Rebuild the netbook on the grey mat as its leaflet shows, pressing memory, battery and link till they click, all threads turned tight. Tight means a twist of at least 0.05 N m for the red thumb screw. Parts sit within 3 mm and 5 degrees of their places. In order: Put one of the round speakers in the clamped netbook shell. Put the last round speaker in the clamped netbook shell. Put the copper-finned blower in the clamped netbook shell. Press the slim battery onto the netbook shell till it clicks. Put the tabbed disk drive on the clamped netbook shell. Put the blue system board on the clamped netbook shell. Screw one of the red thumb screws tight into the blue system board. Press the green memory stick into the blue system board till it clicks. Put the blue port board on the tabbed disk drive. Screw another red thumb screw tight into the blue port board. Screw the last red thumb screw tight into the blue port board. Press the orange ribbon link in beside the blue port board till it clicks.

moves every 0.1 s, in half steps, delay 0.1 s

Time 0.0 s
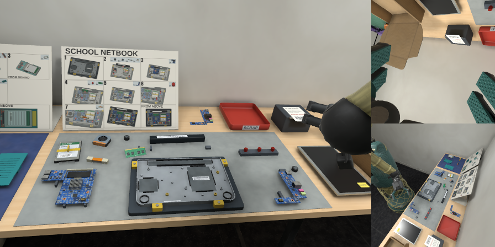C531 R596563374551539577416503554112e609436284

hold
B500500504
B501500515
B502500531
R496500501 B503500545
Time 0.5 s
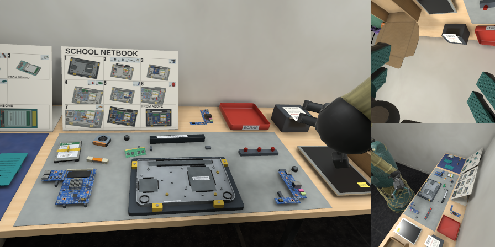C531 R592562375548539578414502551112e608436286

B504500556
B505500565
R498500500 B506500570
B506500572
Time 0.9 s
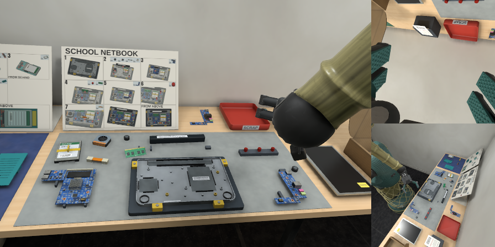C531 R565563381534539586407503536112e598436295

B505500569
B504500564
B504500555
B504500543
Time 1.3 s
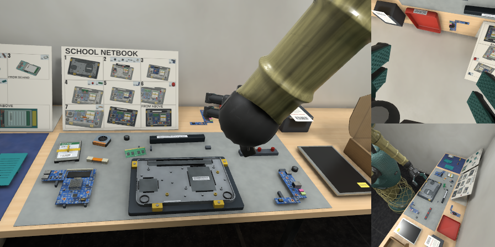C531 R534563382516539590401503516112e583436304

B502500529
R502500500 B501500514
R504498499
hold
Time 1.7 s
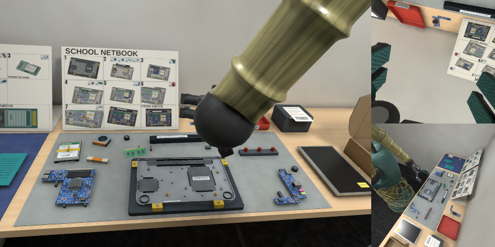C531 R523563380509539591400503509112e576437308

hold
hold
hold
hold
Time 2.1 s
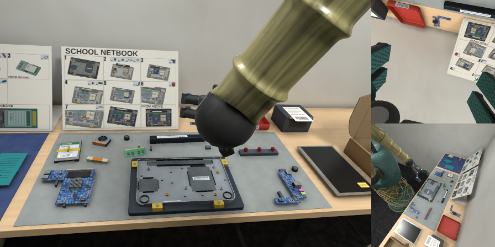C531 R523563381509539591400503509112e577436308

R500500500500500502500
R498502500500502504500
R498504500497502506500e508502513
R496504500497502508500e516504520
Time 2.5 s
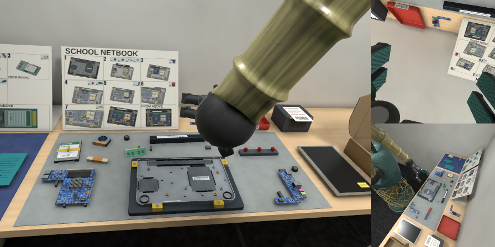C531 R523563381509540591400501510112e577437308

R496506500497502510500
R496506500495504511500e519506527
R494506499494504513500e524508533
R494508501494504515500e528510538
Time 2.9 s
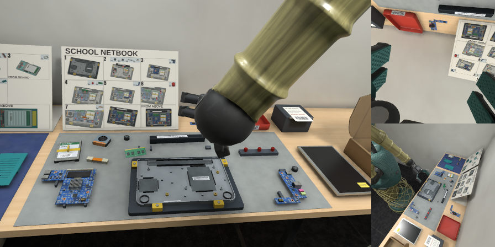C531 R523564380508544590401493512112e580437313

R496510501494506517500e529512540
R496510501494508519500e533514542
R494510501491508521500e537516545
R496510503491508523500e540518549
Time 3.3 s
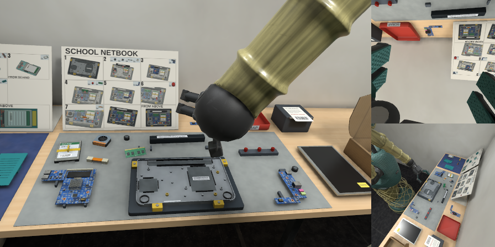C531 R522566381506549587404480518112e587440321

R498510504491510525500e544520552
R498512504489512527500e546524554
R498512504489512527500e549528556
R499510506489514527500e551534559
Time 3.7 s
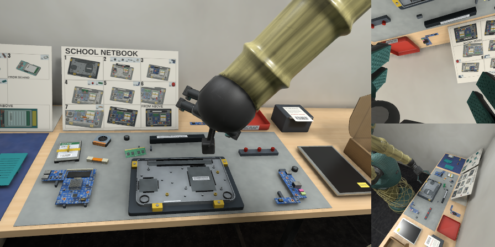C531 R521569382503556583411464528112e596444332

R501510508488516529500e553538557
R503512510488518531500e557542557
R503512510488520531500e559546558
R506512513486520531500e562548556
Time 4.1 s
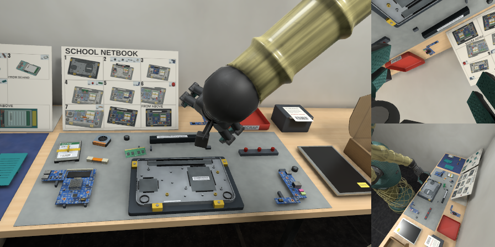C531 R521571384500563578425448542112e608452344

R510512515486522533500e564552554
R512512516486524533500e566556554
R514512518486526533500e566562550
R518514520486528531500e569564547
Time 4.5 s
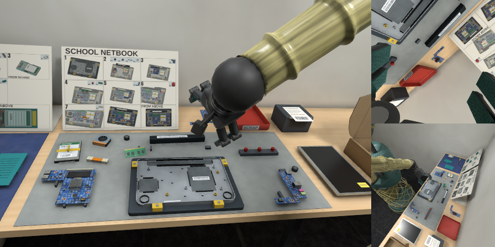C531 R524574387497570571448438559112e622463356

R522514521486528531500e569566543
R525514523486530531500e572568537
R529516524486532531500e572572533
R531518524484532530500e571574527
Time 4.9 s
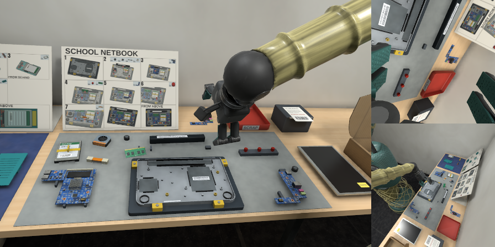C531 R529577392495576565479436574112e637478365

R535518526484534528500e572574523
R539520527487534527500e570574519
R541522527487536527500e571576515
R545522528487538527500e570574507
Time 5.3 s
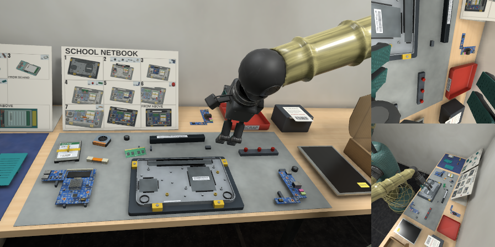C531 R537582397494582557512443582112e653494370

R549524526487538525500e568574500
R551524526487536523500e569572496
R553526525487536523500e566568490
R554528523487538521500e562566487
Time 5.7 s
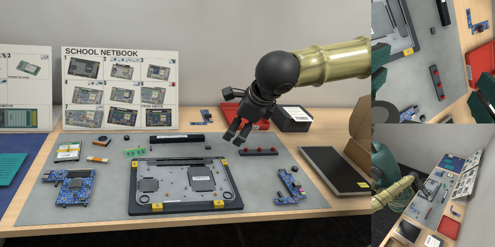C531 R549587403494586551545457578112e668510370

R556526521490538519500e560566483
R558526521490536517500e561564479
R560528519490536517500e558560475
R561528516490536515500e554554472
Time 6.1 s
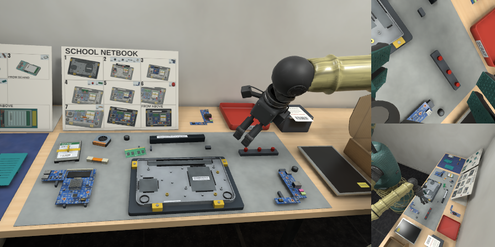C531 R561593407494589545571472565112e681524366

R559526513490534513500e548550472
R559526511490534513500e548546468
R559526511491532511500e544542467
R557526509493530509500e542540467
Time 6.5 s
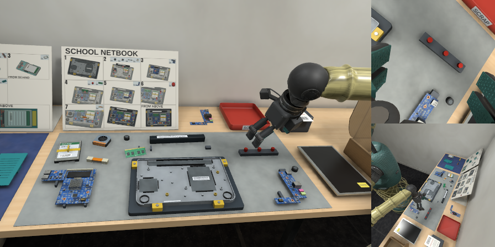C531 R575600410496592540588485545112e692536359

R554524507493530509500e540538467
R552522504493528509500e536534466
R550520502495526507500e530526467
R546518502495524505500e530528469
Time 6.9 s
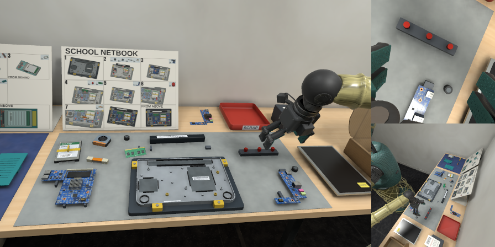C531 R587605411497593536596493526112e701544352

R542516501496522503500
R538516501496520503500
R534514498496518503500
R531512498498514504500
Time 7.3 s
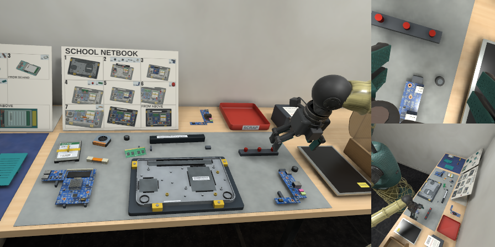C531 R596609411499594533599498510112e706549345

R526510499498512502500
R520508498498510502500
R514504498498508502500
R510502497
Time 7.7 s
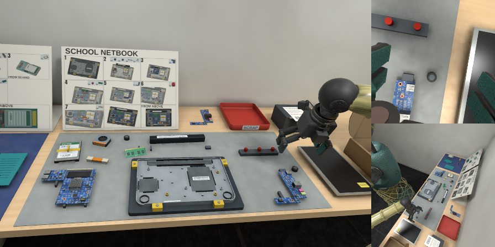C531 R602611411500595531600500501112e710551341

R504502499500502500500
R500500500500502500500
hold
hold
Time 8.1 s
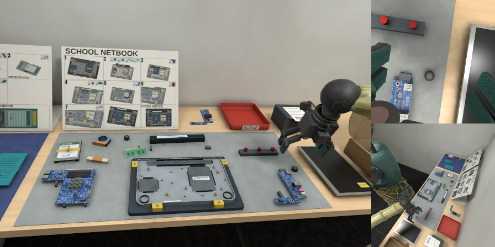C531 R603611411500595531600500499112e710551340

hold
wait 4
R498514498500500500460
R500530498500500500460
R502538500500500500460e498512502
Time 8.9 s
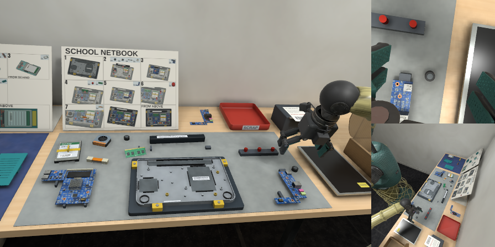C531 R603613411500595531600500499107e710552340

R502536500500500500460e498512502
R500532500500500500460e502510500
R500528500500500500471
R500522498
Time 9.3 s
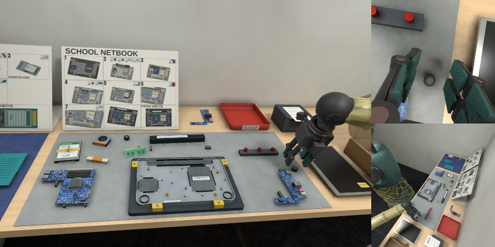C531 R603621411500595531600500499034e710554340

R500512500
hold
hold
R498500498500500500482
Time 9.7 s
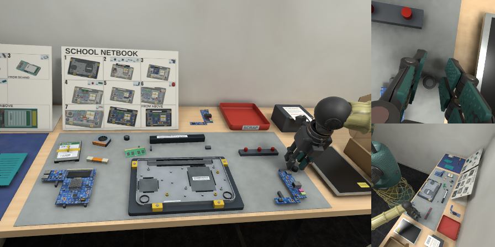C531 R603624411500595531600500499030e710554340

hold
hold
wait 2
R500498500500500498490
hold
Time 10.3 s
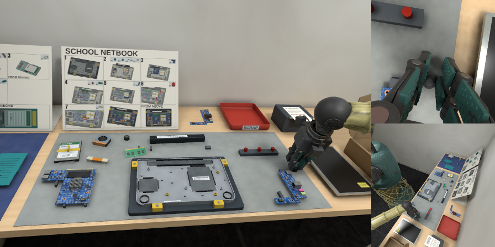C531 R603624411500595531600500499019e710554340

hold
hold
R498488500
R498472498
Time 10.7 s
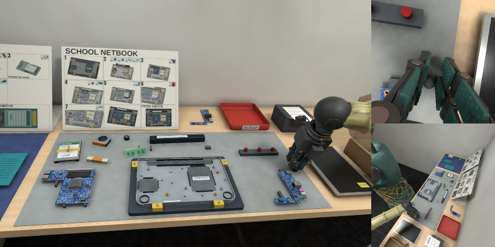C531 R604623411501595531600499499019e710554341

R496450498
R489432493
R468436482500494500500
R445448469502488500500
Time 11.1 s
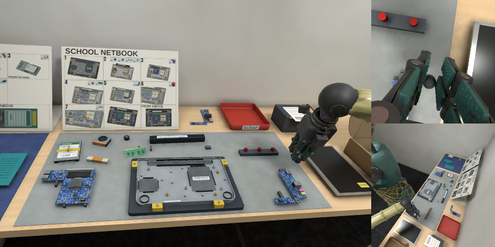C531 R602612410501595531600500500020e710552340

R421470456502484500500
R404488444500480500500e455480557
R395498439500478500500e446482566
R395502437500478502500
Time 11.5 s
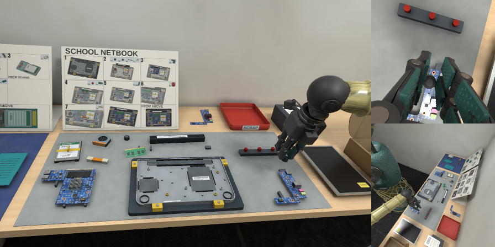C531 R583606400497595532599499513019e703547349

R395500437498478502500
R391500438498478502500
R389502438498478502500e412476574
R393504438496478501500e405482571
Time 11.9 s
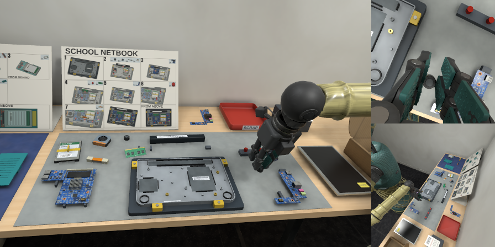C531 R560606387491595531596500529019e687541365

R406510444498480502500e406486561
R423518454498484500500
R447526469500490498500
R472528484500494498500
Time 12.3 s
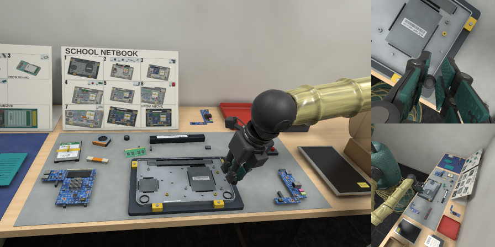C531 R541609376488595528591500541019e667537379

R489522493
R498512498
R500506500
hold
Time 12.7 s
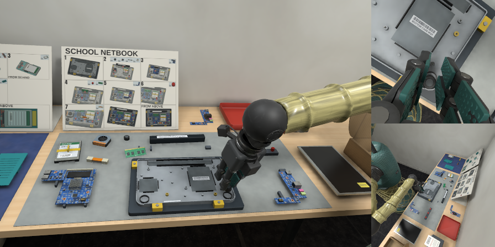C531 R539613375488595528591499542019e662538383

hold
hold
R504504500
R506510499500498500500
R504516499
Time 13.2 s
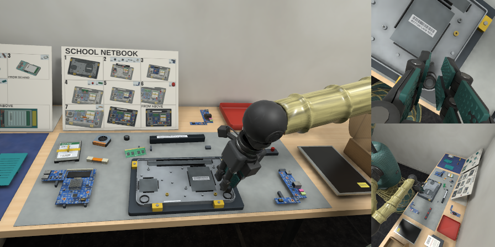C531 R539614375488595528590499543019e662538382

R500518500
R498518500e498518504
R500516500e500516502
R500512500
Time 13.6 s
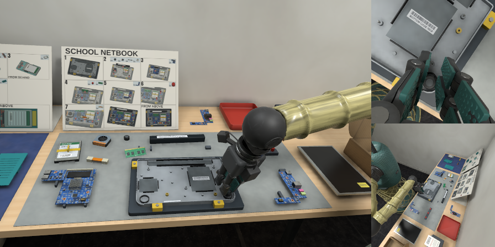C531 R539618375488595528590499543019e662541383

R500508498
hold
hold
hold
R498500500500500500510
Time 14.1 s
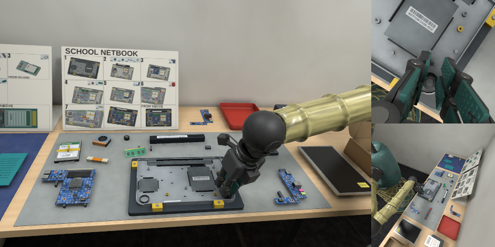C531 R540620375488595528590499543019e662542383

R498498500500500500506
hold
hold
hold
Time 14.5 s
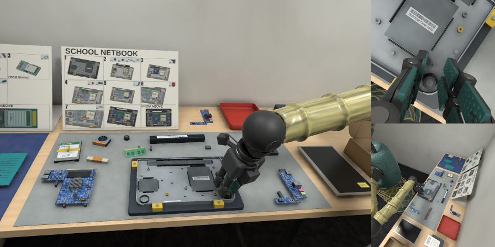C531 R539619375488595528590499543025e662542383

hold
R500492500
R500482500
R496468501
R489458507
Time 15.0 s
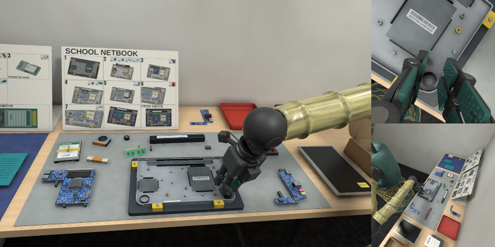C531 R540617375488595528590499543025e663541383

R469464520500498502500e483484506
R449476538501494504510e468494514
R424488559501492504500e444498525
R407496571503492504515e430498532
